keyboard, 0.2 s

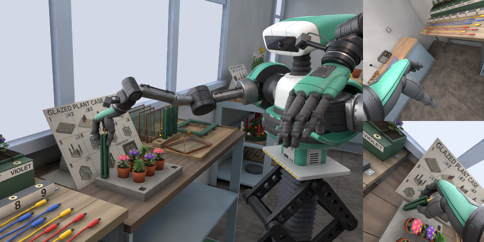R -249 384 1089, 1 100 2, -90 0 44, 17, tips 16 30 125, 24 62 125, 7 61 125, -10 43 56, -22 42 51. L 238 178 600, 0 100 -1, 81 0 58, 96, tips 15 12 123, 21 -106 124, 4 -106 125, -13 -107 122, -28 -104 102. Base. Camera 550, 1 26 96, 100 -5 0

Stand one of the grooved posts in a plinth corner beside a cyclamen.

R> f2 x15
